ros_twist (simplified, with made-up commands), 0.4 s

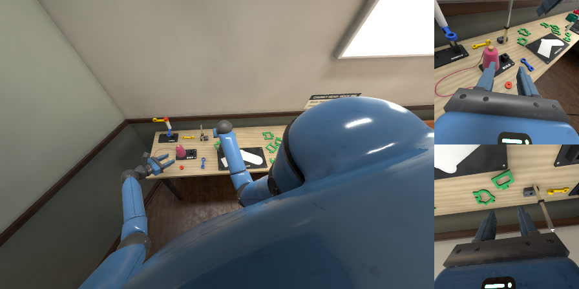R 542 -365 175, 44 -21 -87, 44 90 0, 47. L 584 -33 141, 23 -88 -42, -97 -25 0, 47. Base. Camera 89 -40 895, 46 -31 -83, -56 -83 0

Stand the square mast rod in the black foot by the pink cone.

right_twist: {linear: {x: 0.048, y: 0.042, z: -0.008}, angular: {x: -0.88, y: 0.18, z: 1.36}}
right_gripper: {position: 0.047}
left_twist: {linear: {x: 0.000, y: 0.000, z: 0.000}, angular: {x: 0.00, y: 0.00, z: 0.00}}
left_gripper: {position: 0.047}
cmd_vel: {linear: {x: 0.000, y: 0.000}, angular: {z: 0.000}}
